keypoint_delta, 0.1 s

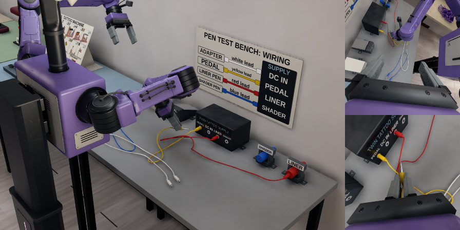R 26 935 1558, 51 86 -4, -6 -1 -100, 12. L -204 616 1745, 36 74 -57, -65 -24 -72, 94. Base. Camera 1023, 0 49 87, 100 0 0

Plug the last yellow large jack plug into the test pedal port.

R457500543484500536502501562 L500500500 B500500500
